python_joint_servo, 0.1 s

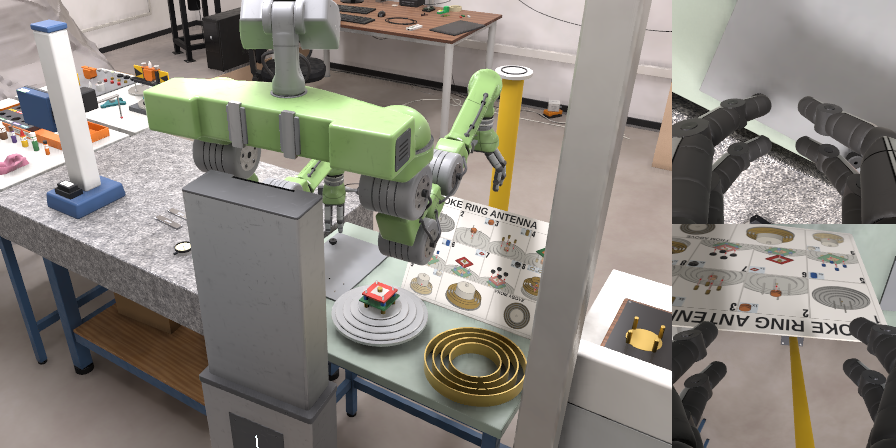R joints 2 25 85 7 111 158 19, 590 -214 344, 0 0 -100, 0 100 0, 100, tips 18 -58 146, 18 58 147, -18 58 147, -18 -58 147. L joints 2 14 46 38 43 -123 64, 591 215 94, -1 0 -100, -91 -41 1, 20, tips 18 18 146, 18 -18 146, -18 -18 146, -18 18 147. Torso joints 828. Base. Camera -971 -641 1139, 76 41 -50, 47 -88 -2
right.servo_j([0.031, 0.438, 1.477, 0.122, 1.935, 2.764, 0.334])
right.gripper.move(0.100)
right.move_thumb(0.018, -0.058, 0.146)
right.move_index(0.018, 0.058, 0.147)
right.move_middle(-0.018, 0.058, 0.147)
right.move_ring(-0.018, -0.058, 0.147)
left.servo_j([0.036, 0.239, 0.809, 0.667, 0.744, -2.139, 1.124])
left.gripper.move(0.020)
left.move_thumb(0.018, 0.018, 0.146)
left.move_index(0.018, -0.018, 0.146)
left.move_middle(-0.018, -0.018, 0.146)
left.move_ring(-0.018, 0.018, 0.147)
torso.move(0.828)
base.move(0.000, 0.000, 0.000)

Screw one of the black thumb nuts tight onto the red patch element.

right.servo_j([0.032, 0.437, 1.481, 0.119, 1.934, 2.765, 0.332])
right.move_thumb(0.018, -0.058, 0.147)
left.servo_j([0.064, 0.360, 0.661, 0.612, 0.653, -1.994, 1.066])
left.move_middle(-0.018, -0.017, 0.146)
